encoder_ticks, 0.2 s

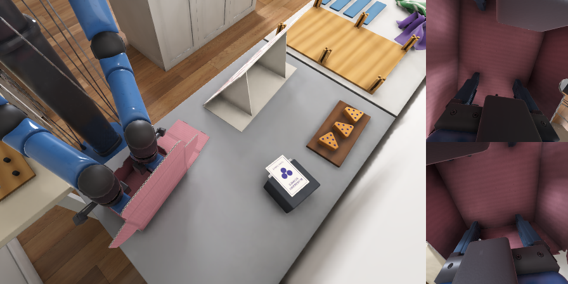R joints -6 11 85 -5 -97 -87, 501 -189 20, 0 -8 -100, 100 5 0, 80. L joints -30 20 72 7 -88 -57, 493 -53 16, 1 -14 -99, -100 -5 0, 76. Torso joints 747. Base. Camera 814 -146 748, -27 38 -89, 81 59 0
1980,2174,3019,1994,946,1053,80,1707,2278,2862,2125,1052,1396,76,747,0,0,2048

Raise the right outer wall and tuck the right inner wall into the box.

1979,2181,3009,1989,947,1053,94,1709,2279,2829,2126,1081,1390,76,746,0,0,2048
